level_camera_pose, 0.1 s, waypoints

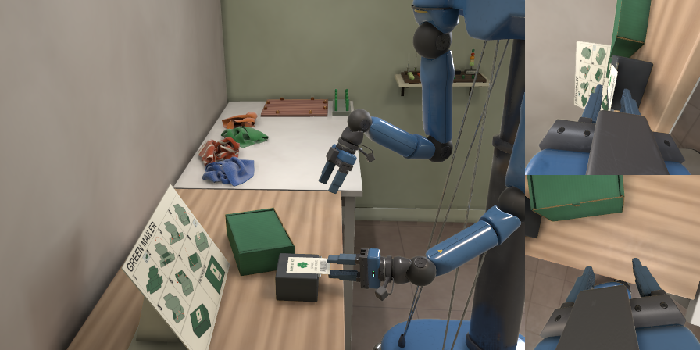R 183 718 1575, -44 89 -13, -29 0 96, 70. L 155 794 1215, -96 7 26, 7 100 -2, 35. Base. Camera 871, -2 39 92, 100 4 0
R546680644456589487471500596070 L539699554404507526507600498035 B500500500

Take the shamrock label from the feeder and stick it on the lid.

R546680644457589487470499595070 L536699555404507526507600499035
